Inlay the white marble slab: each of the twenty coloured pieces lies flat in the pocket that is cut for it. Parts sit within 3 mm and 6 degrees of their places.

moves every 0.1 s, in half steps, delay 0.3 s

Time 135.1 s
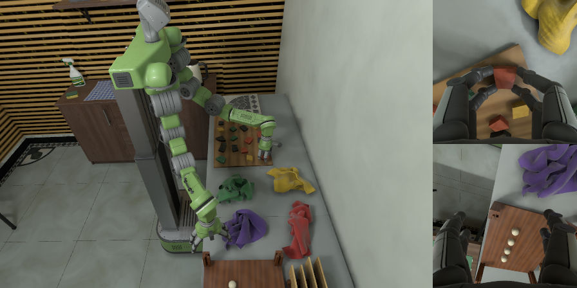C543 R481738366500600500596500528126t518426647i518574647m482574647r482426647e454701434 L556775513500600501455501411036t518526646i518474646m482480646r482519647e487700545

L492452525500482500500
L483462556500458502500
L474476587500434502500
L467490608500418500500
L464498618500412500500
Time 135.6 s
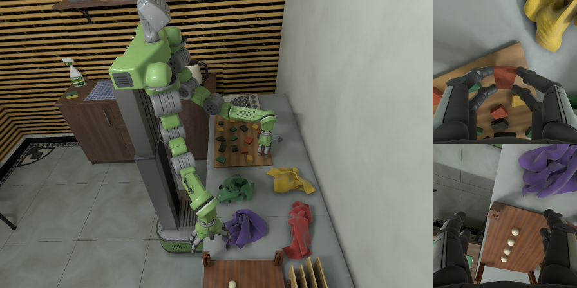C543 R481738366500600500596500528126t518426647i518574647m482574647r482426647e454700434 L555766515501600500461501408036t518526646i518474646m482480646r482519647e485699547

L463500622502408502500
L463500622502408502500
L463500620502408500500
L463500620502408500500
L463500622502408502500
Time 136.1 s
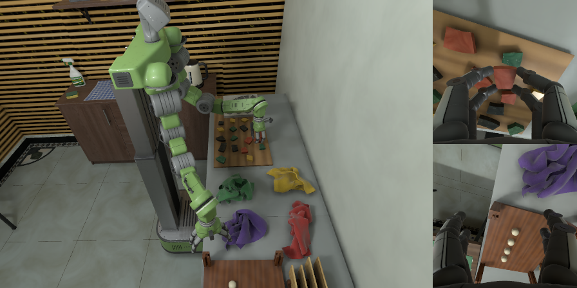C543 R481738366500600500596500528126t518426647i518574647m482574647r482426647e454700434 L547763543500600499533499406036t518526646i518474646m482480646r482519647e472706560

L463500624502406502500
L463500622502406502500
L463502622502408500500
L463500622502408500500
L463500622502408502500
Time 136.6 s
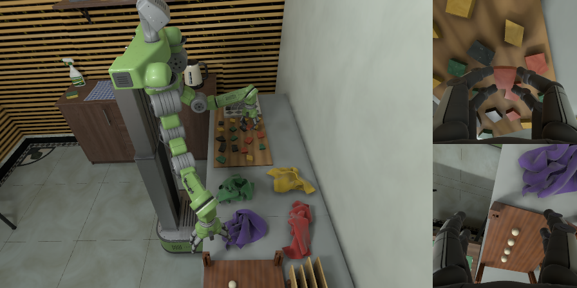C543 R481738366500600500596500528126t518426647i518574647m482574647r482426647e454700434 L538762575500600499593499464036t518526646i518474646m482480646r482519647e461710569

L463500622502408502500
L463500622502408500500
L463502624502406500500
L463506622502408502500
L467510612502416502500
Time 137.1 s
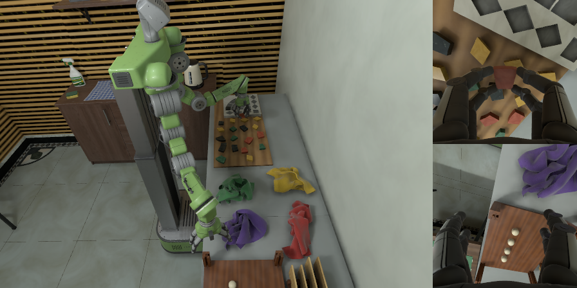C543 R481738366500600500596500528126t518426647i518574647m482574647r482426647e454701434 L528762607500600499588500547036t518526646i518474646m482480646r482519647e459711576

L469512598502426500500
L477512567502448500500
L486512536502472500500
L494506513
hold
